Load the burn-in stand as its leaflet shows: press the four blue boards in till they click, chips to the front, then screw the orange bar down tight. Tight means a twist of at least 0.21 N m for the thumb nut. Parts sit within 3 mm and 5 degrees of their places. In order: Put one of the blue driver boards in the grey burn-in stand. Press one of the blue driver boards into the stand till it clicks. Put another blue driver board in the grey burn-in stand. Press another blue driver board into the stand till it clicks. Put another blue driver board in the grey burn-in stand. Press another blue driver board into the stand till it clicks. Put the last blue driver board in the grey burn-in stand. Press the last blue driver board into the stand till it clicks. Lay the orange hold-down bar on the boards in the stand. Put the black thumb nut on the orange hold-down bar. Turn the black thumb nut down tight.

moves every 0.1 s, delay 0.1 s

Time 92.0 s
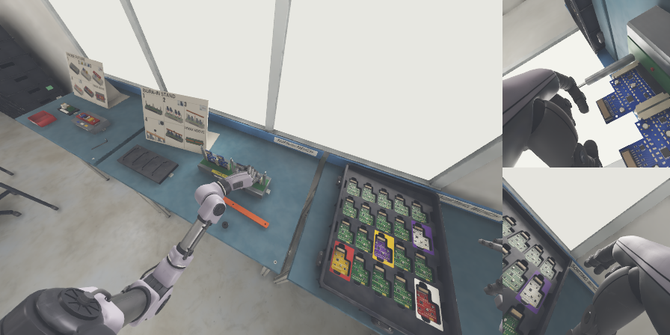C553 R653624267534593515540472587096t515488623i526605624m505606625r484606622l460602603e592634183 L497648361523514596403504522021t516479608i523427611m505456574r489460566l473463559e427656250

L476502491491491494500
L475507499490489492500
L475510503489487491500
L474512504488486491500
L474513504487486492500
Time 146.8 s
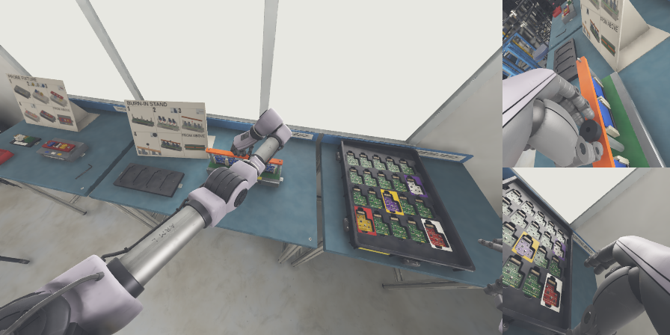C553 R653625267534593515540472587096t515488623i526605624m505606625r484606622l460602603e592634183 L491646382500600500600500497030t515476624i522431625m505430625r489460566l473462560e484596306

hold
hold
hold
L500499501t500498500i500502500m500502500
L500499501500501500500t500496500i500505500m500505500
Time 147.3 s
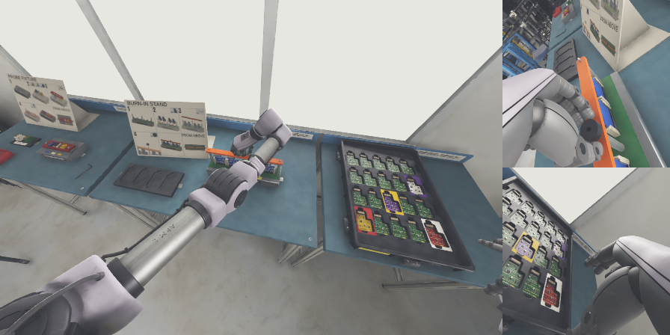C553 R653624267534593515540472587096t515488623i526605624m505606625r484606622l460602603e592634183 L491646382500600500600500497030t515476624i522431625m505430625r489460566l473462560e484597306

L500500501500502500500t500496500
L500501500500505500500t500496500i500505500m500505500
L500501500500514500500t500501500i500501500m500501500
L501501500500525500500t501486496i499507498m500506497r500500499l500500498
L501501500500539500500t503472490i499514495m500513494r500500497
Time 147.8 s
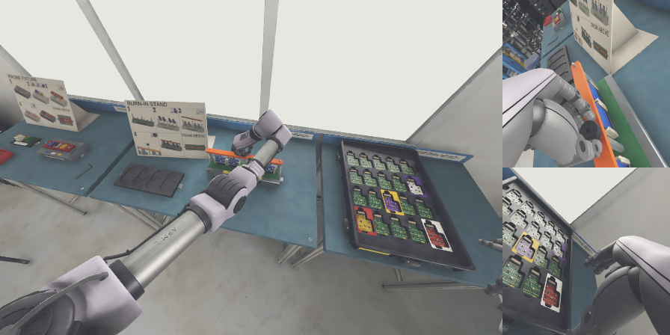C553 R653625267534593515540472587096t515488623i526605624m505606625r484606622l460602603e592634183 L491646382500600500599500487023t515473624i522435626m505435626r489460566l473462560e484602304

L501501500500550500500t503467486i499517494m500515493l500500497
L500500499500555500500t503469487r500500497
L499500499500558500500t503470488i499517494m500516493r500500497l500500498
L499500499501559500500t502472489i499516495l500500498
L499500499501559499500t502474490i499514495m500514494r500500497l500500498
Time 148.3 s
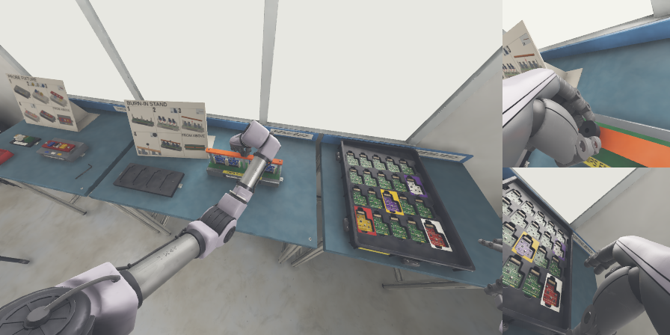C553 R653624267533593515540472587096t515488623i526605624m505606625r484606622l460602603e592634183 L491646382500600499556499417019t516470624i522436625m505436625r489460562l473462556e475627292

L499500500500560499500t502476491i499513496m500512495l500500498
L499500500500559500500t501478492i499512496r500499497l500499498
L499500500500559500500t501479493i499511497m500511496l500499498
L499500500499559499500t501480494i499510497m500510497l500499498
L499500501499559499500t501481494r500499499l500499498
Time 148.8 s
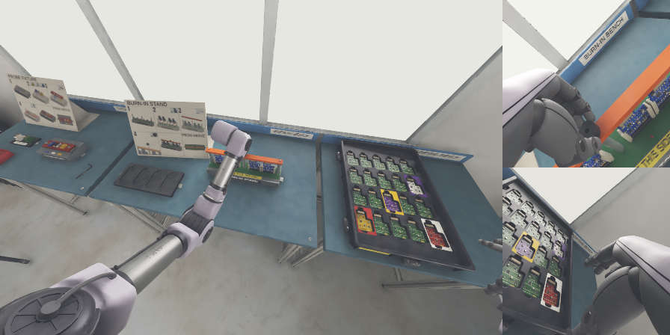C553 R653625267533593515540472587096t515488623i526605624m505606625r484606622l460602603e592634183 L491646381498600500447500415019t516471624i522436625m505436625r488459557l473461553e456635293

L499500501499558499500m500509496
L499500501499559499500t500482494i499509497r500499499l500499499
L499500501499557498500m500508497r500499499
L499500501499549498500t500481494
L499500501499539499500t500478493i499510497m500509497r500499500
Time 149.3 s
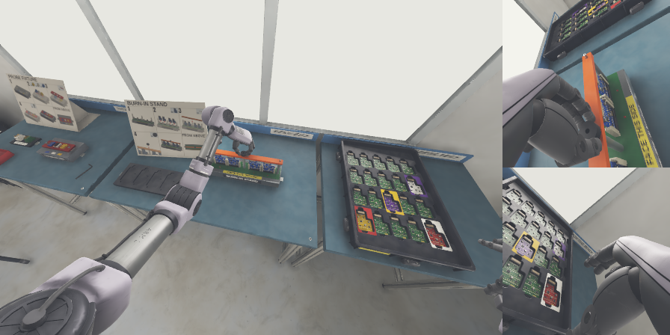C553 R653625267534593515540472587096t515488623i526605624m505606625r484606622l460602603e592634183 L491646381499600501400499501020t516472624i522437625m505436625r488458556l472460551e448621308

L500500501499533500500t500477492i499511496m500510496
L500500501499528500500
L501499500499517500500
L501499500t500477492i499513496m500511495
hold
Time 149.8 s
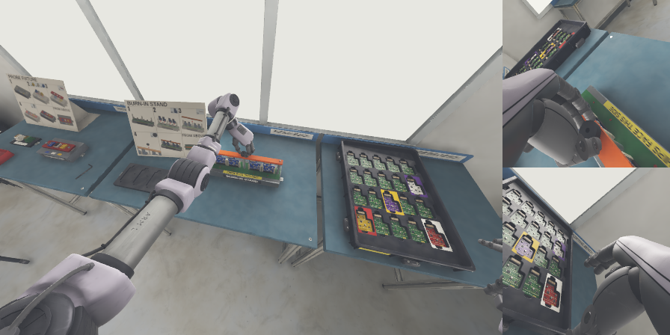C553 R653625267534593515540472587096t515488623i526605624m505606625r484606622l460602603e592634183 L490646381500600500411500546020t516471624i522436625m505436625r488457556l472460551e457600317

hold
Lt500484495i499508498m500507497
L502499501500498500500t500496499i500502499m500502499
L502500501500495500500t500501500i500499500m500499500
L502500501499492500500
L501500500499486500500i500499500m500499500
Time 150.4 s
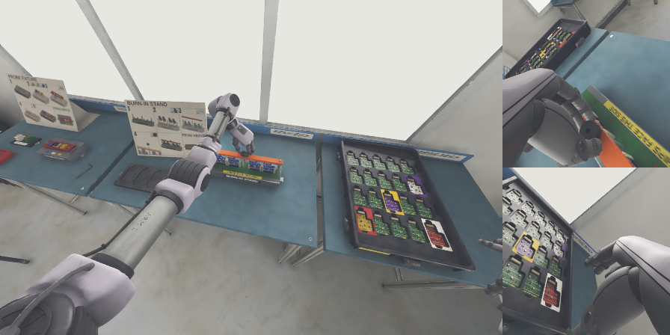C553 R653625267534593515540472587096t515488623i526605624m505606625r484606622l460602603e592634183 L491646382500600501410499543022t516473624i522435625m505435625r488457556l472460551e457601317

L501500500499477500500t499500500i500499500m500499500
L500501499500463500500t499502500i500497500m500497500
L501501499500451500500m500497500
L501501498500444500500
L501500499500443499500r500501502l500501502
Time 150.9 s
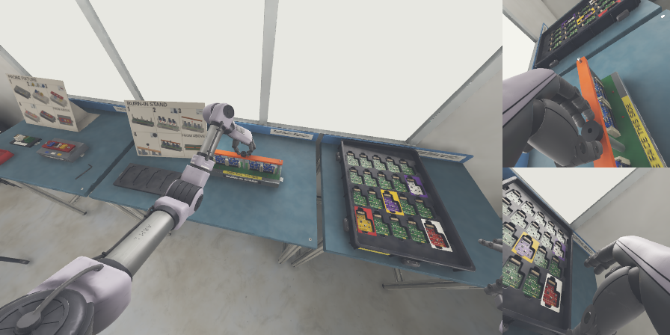C553 R653624267533593515540472587096t515488623i526605624m505606625r484606622l460602603e592634183 L491646382499600501400499493028t515475624i522432625m505432625r488457556l472460551e448620308

L501500501500441499500m500499500r500502504l500502504
L501501501500440499500i500499500r500501505l500501504
L501501500500441500500r500501505l500501505
L501500500500441501500r500501505l500501504
L501500501500441502500r500501504l500501503
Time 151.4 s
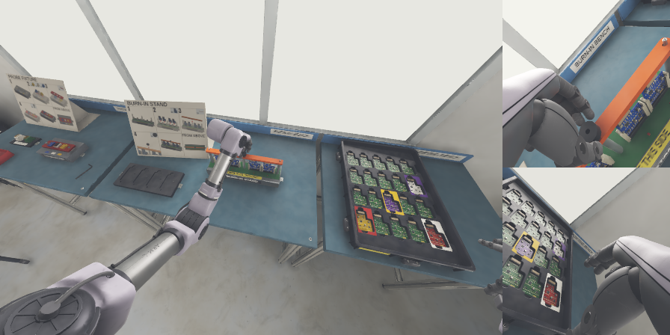C553 R653625267534593515540472587096t515488623i526605624m505606625r484606622l460602603e592634183 L491646382501600499455500411030t515476624i522431625m505431625r488459561l473461556e455635294

L500500501500440502500r500501503l500500502
L501500501500441502500l500500501
L501500500500441502500l500500501
L501500500499441502500
L500500501499443502500
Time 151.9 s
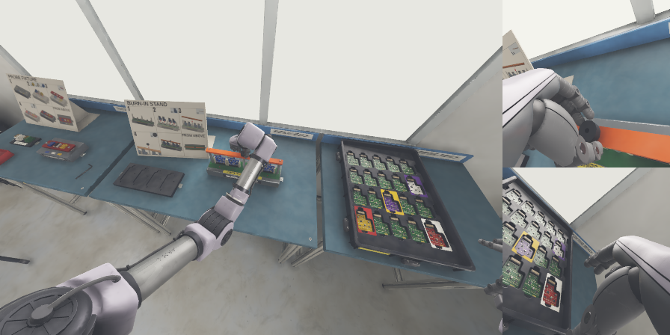C553 R653625267534593515540472587096t515488623i526605624m505606625r484606622l460602603e592634184 L491646382501600500554499416030t515476624i522431625m505431625r489460566l473462559e474629291

L499499501500451502500
L500498500500462501500
L500499499499468500500
L499499500499471500500
L499499500500482501500
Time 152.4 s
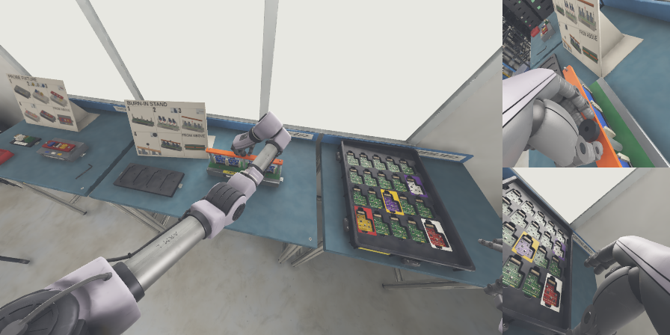C553 R653625267534593515540472587096t515488623i526605624m505606625r484606622l460602603e592634183 L491646382501600500597500475030t515476624i522431625m505431625r489460566l473462560e483606303

hold
hold
hold
L499500500t500499500i500501500m500501500
L498500500500501500500t500496500i500504500m500504500
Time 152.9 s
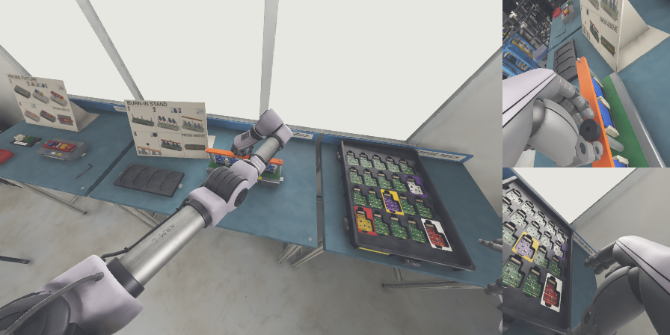C553 R653625267534593515540472587096t515488623i526605624m505606625r484606622l460602603e592634183 L491646382500600500600500496030t515476624i522431625m505431625r489460566l473462560e485596306

L498501499500502500500
L500500500500505500500t500496500i500504500m500504500
L501501501500514500500t500499500i500499500m500499500
L500501501500525499500t501485496i499507498m500505498r500500499l500500499
L500501499500538500500t503472489i499514495m500513494r500500497l500500497
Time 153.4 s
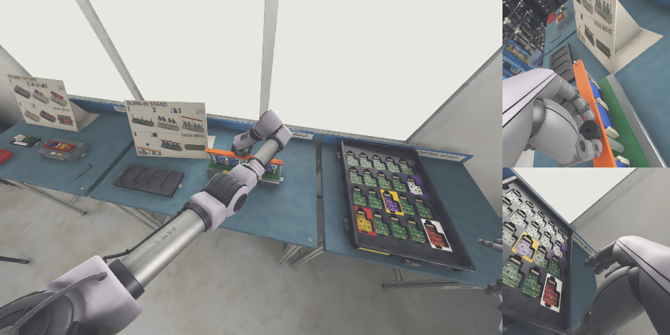C553 R653624267534593515540472587096t515488623i526605624m505606625r484606622l460602603e592634183 L491646382500600500599500487023t515473624i522434625m505434625r489460566l473462560e483603304

L500500499500549500500t504465484i499518494m500517492
L499500499500556500500t503467485i499516494r500500497l500500498
L499500500500557500500i499517494m500517493r500500497l500500498
L499500500501558500500t503469487m500516493l500500498
L499500500501560500500t503471488i499515495m500515494r500500497l500500498
